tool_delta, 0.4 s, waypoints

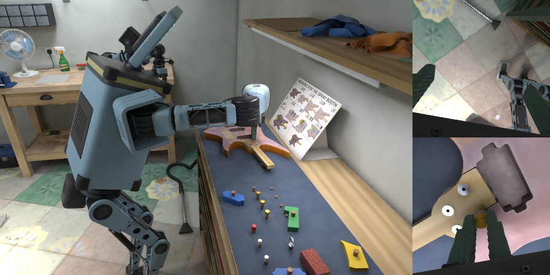R 213 633 1223, 0 100 0, 5 0 100, 14. L -270 521 1644, 1 100 1, 50 0 -87, 110. Base. Camera 711, -1 46 89, 100 2 0

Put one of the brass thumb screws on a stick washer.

R500500504500500511486 L500500499 B500500500
